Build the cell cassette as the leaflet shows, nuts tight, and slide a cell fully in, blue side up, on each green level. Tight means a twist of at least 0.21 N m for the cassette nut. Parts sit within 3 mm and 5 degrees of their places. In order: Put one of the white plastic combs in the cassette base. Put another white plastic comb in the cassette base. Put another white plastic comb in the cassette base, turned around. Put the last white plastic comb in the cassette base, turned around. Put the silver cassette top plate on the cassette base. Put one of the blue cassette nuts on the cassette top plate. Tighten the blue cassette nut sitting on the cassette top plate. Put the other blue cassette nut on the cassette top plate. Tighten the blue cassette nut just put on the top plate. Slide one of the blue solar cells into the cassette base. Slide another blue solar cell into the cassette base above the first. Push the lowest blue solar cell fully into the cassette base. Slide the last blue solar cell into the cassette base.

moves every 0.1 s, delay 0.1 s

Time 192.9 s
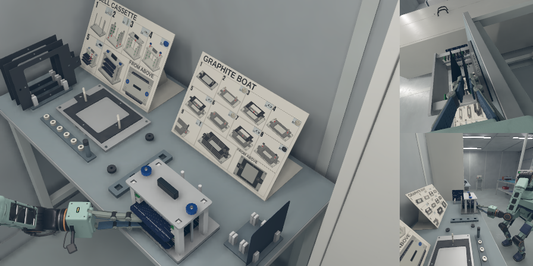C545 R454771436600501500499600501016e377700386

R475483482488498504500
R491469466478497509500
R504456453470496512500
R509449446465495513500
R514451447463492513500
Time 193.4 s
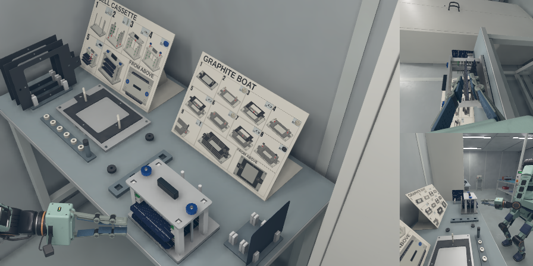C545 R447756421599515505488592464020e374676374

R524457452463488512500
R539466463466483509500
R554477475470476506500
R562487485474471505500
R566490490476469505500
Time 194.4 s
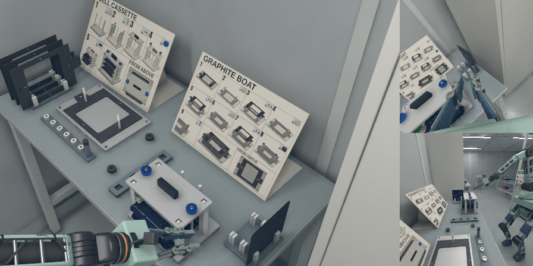C545 R495734397572554544540520410020e388644323

R531498496490486502500
R528497497492487502500
R527496498492487502500
R529496500492487501500
R535499508492488501500
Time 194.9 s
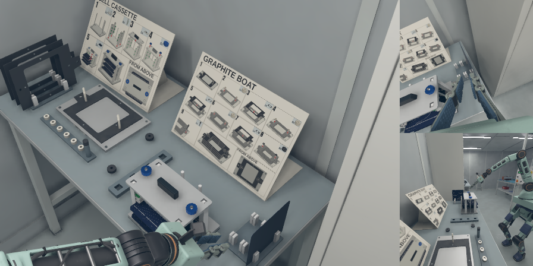C545 R511732394557566549561505421020e405648315

R540501515493489501500
R533504520496493501500
R524504520
R513503515500500499500
R507501509
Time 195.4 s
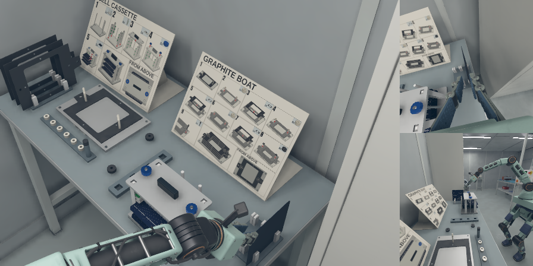C545 R528733403549571550571500430020e423660320

R504500504
R502500501
hold
hold
hold
R503503502
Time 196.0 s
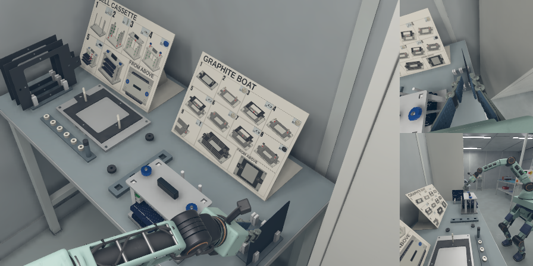C545 R529733404550571550571499430020e425661322

R506506505
R509512509
R511516512500500499500
R512516513
R510514510
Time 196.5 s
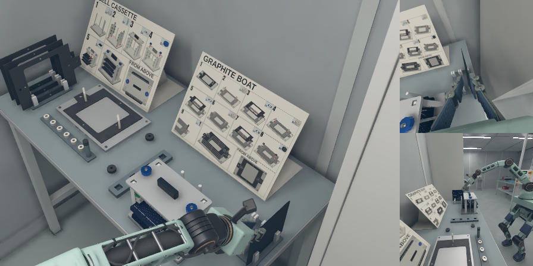C545 R534739408550570550571499430020e428666325

R506510506
R503506503
R502502502
hold
hold
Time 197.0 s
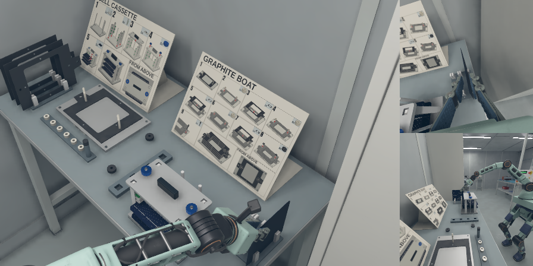C545 R536742411551570550571499429020e432670328

R500500500500500500480
R500500500
hold
hold
hold
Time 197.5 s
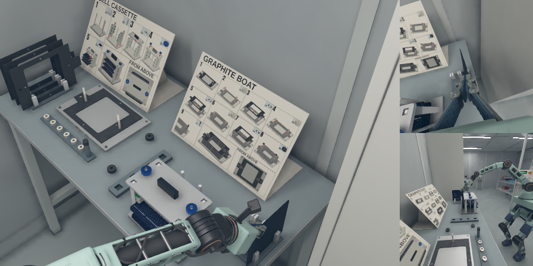C545 R536742411551570550571499429000e432670328

hold
R500493500
R499485499
R498476498
R496472498501501499500
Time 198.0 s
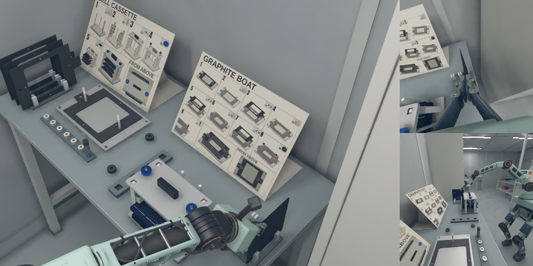C545 R536738411551570550571499429000e431669328

R485481494504506495500
R474493489507511490500
R466501486509514487500
R464505486510514486500
R464507486511515486500e451484527
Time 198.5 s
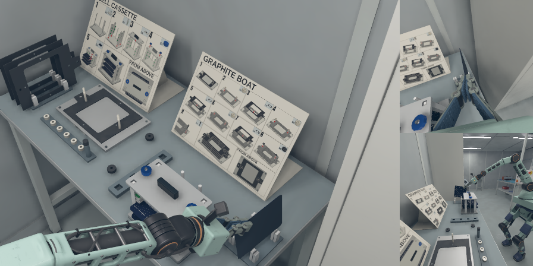C545 R524733406568555548559498419000e415656327

R460507483512518484500
R454508478513521481500
R448509476514523479500
R445511475515524478500
R440508479517522481500
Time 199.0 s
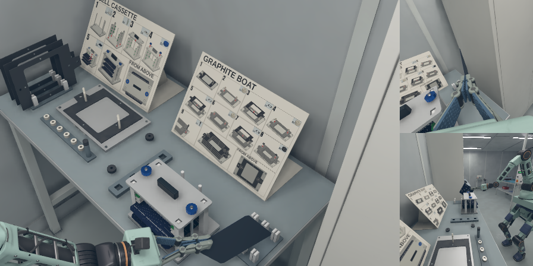C545 R499737396594518529528508404000e394653342

R437502485518519486500
R433494493519514495500
R432488501519508504500
R435484505519505509500
R434483508520503511500
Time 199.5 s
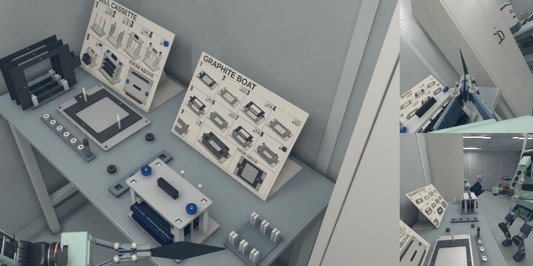C545 R464734391600502507506538408000e381656352

R435487511522502510500
R437491512526502509500
R449502515530503505500
R465515518532504501500
R479527521533505498500
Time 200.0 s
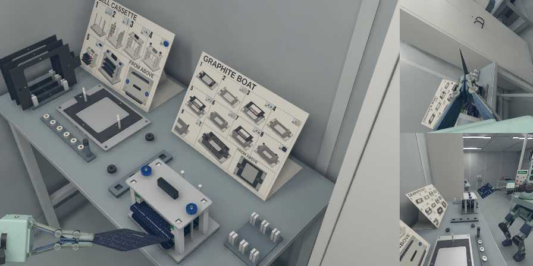C545 R433730395599513507495577436000e369648341

R487533521534505496500
R492534518532505495500
R495531516529504495500
R500526515523503496500e499532533
R505522516516502497500e503527525
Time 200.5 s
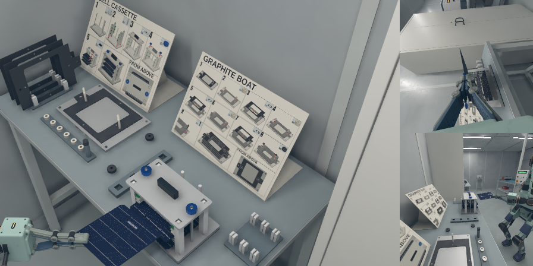C545 R427747405600503502498599489000e365665365

R507515513509501499500
R506508509
R504503504
hold
R501501501
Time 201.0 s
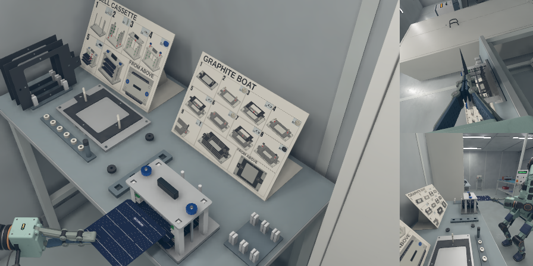C545 R430752410600501500499600500000e366673372

hold
R500500500
hold
hold
R503500503
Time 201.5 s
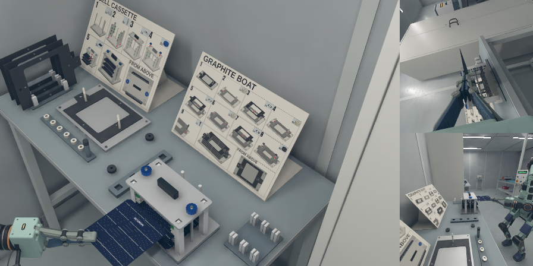C545 R430753410600501501499600500000e366673372

R507500506501501499500
R512501511
R516501516
R520501519
R522500521
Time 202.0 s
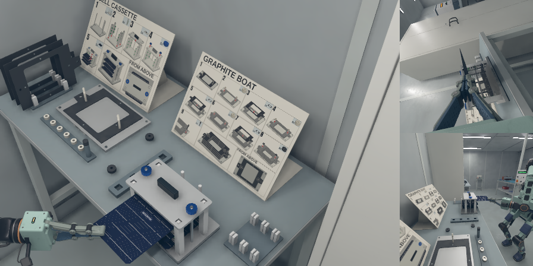C545 R436753416600500499500600501000e368676374

R523500523
R523500523
R522500523
R522500522
R521500521
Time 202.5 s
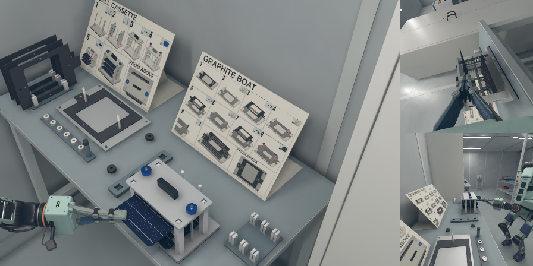C545 R449753428600500499500600501000e373681378

R519500519
R513501514
R508501509
R504501505
hold
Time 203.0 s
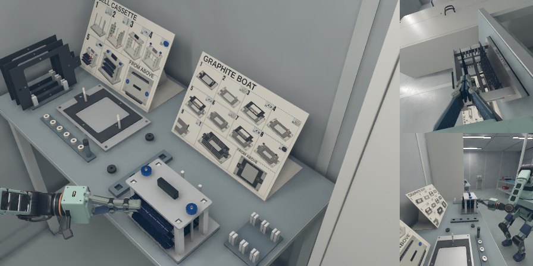C545 R457753436600500499500600501000e377687381

hold
R500500500500499501510
hold
R501500500500500500500
R500500500
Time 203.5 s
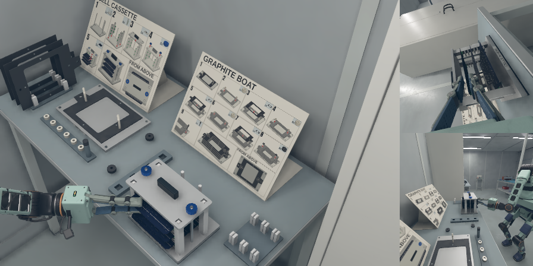C545 R457753436600501500499600501016e377686380

hold
R494500500
R487500500500500500540
R475498499500500500540
R464496498500500500540
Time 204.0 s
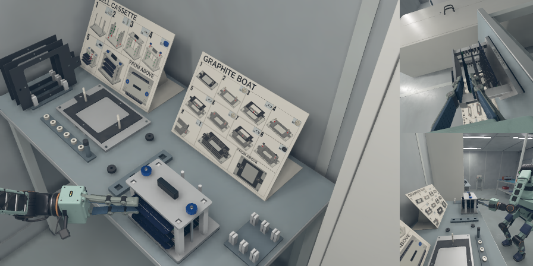C545 R453753436600500500500600501023e376686380

R458489494500501500540
R457480489500501500529
R464477486
R471479487
R481485492
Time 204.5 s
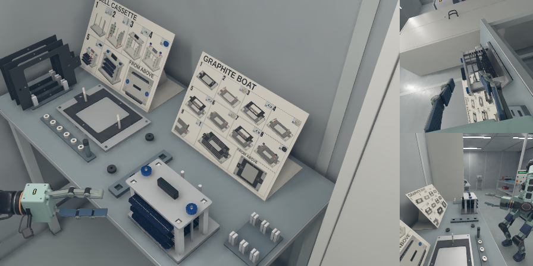C545 R432745431600501501499600501071e367678376

R489491495
R494496498
R497498499
hold
hold
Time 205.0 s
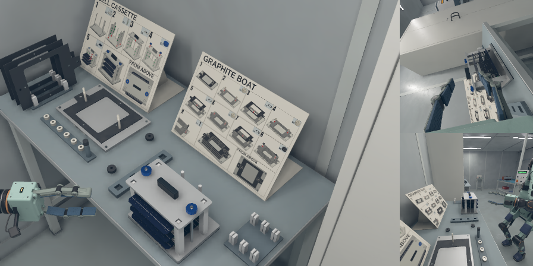C545 R427741429600501500499600501071e364674373

hold
hold
hold
hold
hold
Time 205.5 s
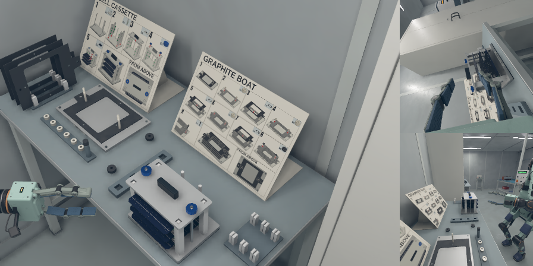C545 R427741429600501500499600501071e364674373

hold
hold
hold
hold
hold
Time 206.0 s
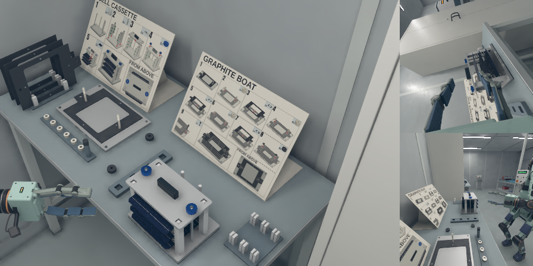C545 R427741429600501500499600501071e364674373

done
